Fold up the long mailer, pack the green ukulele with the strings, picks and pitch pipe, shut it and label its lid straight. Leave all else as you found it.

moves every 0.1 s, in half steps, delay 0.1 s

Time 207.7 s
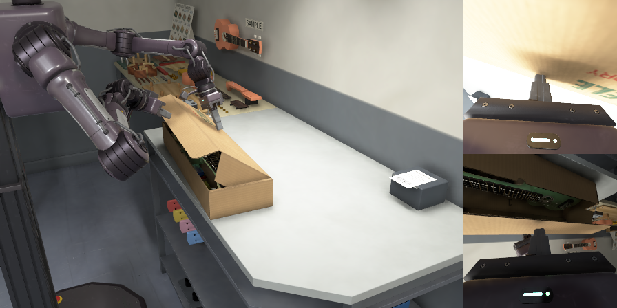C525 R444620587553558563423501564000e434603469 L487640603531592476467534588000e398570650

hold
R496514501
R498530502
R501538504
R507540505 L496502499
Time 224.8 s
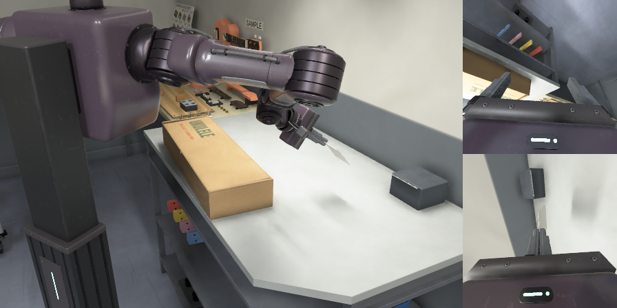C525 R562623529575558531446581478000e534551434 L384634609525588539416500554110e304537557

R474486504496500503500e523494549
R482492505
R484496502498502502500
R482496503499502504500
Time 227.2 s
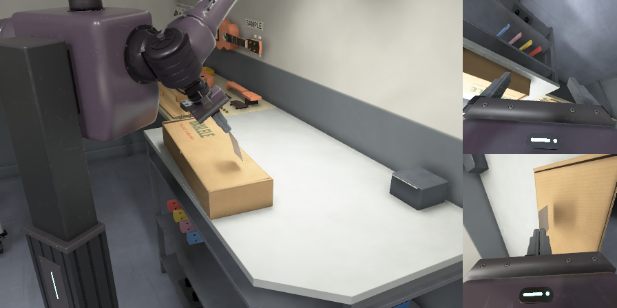C525 R494621550552584518422555471000e505509521 L384634609525588539416500554110e304537556

hold
R499522496
R499544494
R491544493
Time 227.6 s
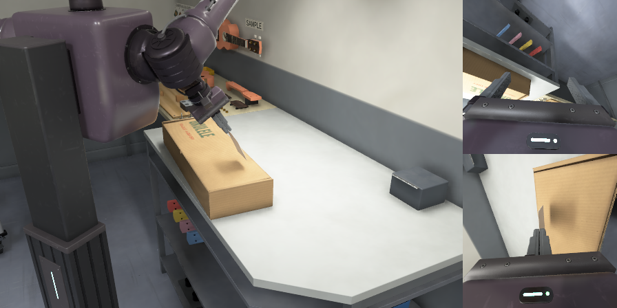C525 R494624549552584518422555470000e505512524 L383634609525588539416500554110e304537556

R480532491
R476526487
R474524488
R476526489
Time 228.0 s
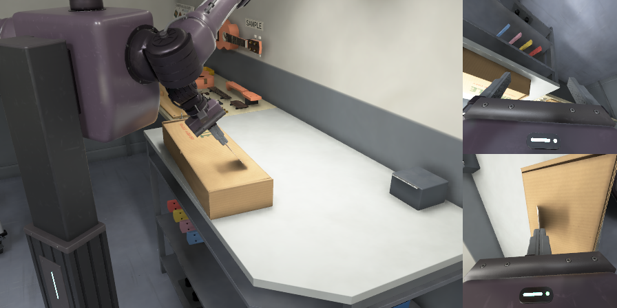C525 R490631548552584519422555470000e500518531 L384634609525588539416500554110e304537556

R480530489
R482532490
R485532492e477526522
R489532494e478522517
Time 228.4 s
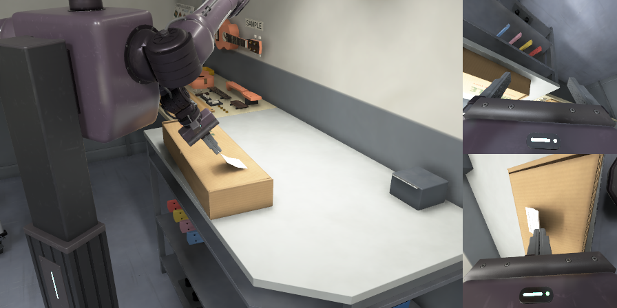C525 R485638546552584519422555471000e495525536 L384634609525588539416500554110e304537556

R493532493
R495530495
R497528496500500500514
R500516498
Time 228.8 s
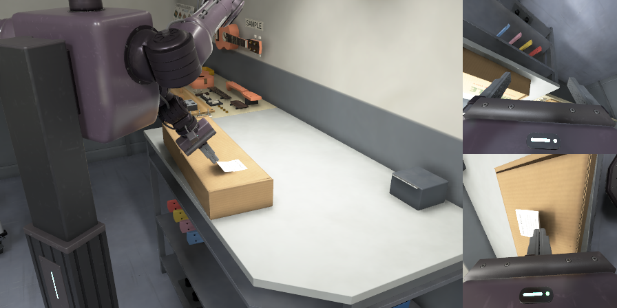C525 R484645546552584519422555470000e492529538 L383634609525588539416500554110e304537556

hold
R502506498
hold
hold
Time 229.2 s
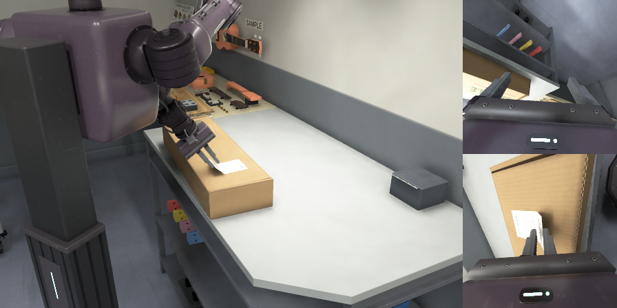C525 R483647546552583519422555470014e492531539 L383634609525588539416500554110e304537556

hold
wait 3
R501500496
hold
hold
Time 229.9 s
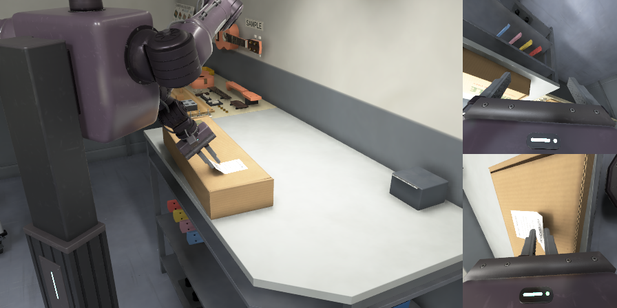C525 R484647546552584519422555470014e492531539 L384634609525588539416500554110e304537556

R493484491
R486470490499500504533
R506482499491502522500e561450459
R531502508484502541500e616448421
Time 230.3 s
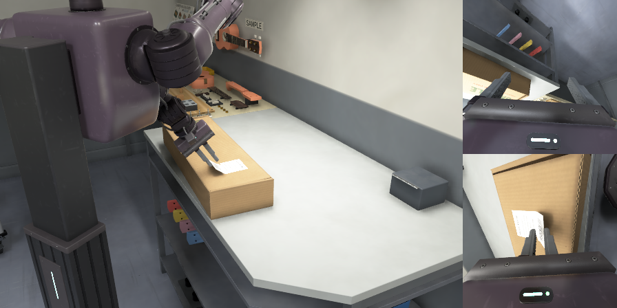C525 R482643545548586517420551469014e497525535 L383634609526588539416500554110e304537556

R546508513481500553500
R549508515482500559500
R542516514487500546500e597528405
R532530510493498523500e556552453
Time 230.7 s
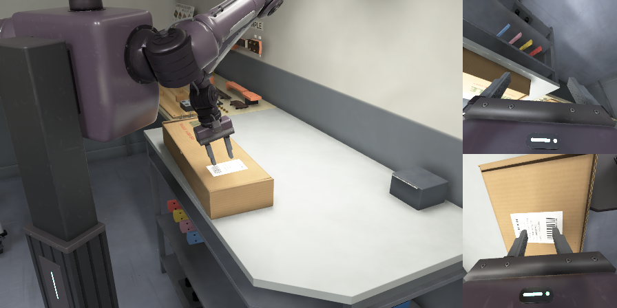C525 R491645548516599505407517466047e521521516 L384634609525588539416500555110e304537557

R515534506e528550486
R504528501e512538500
R500518498e505522503
hold
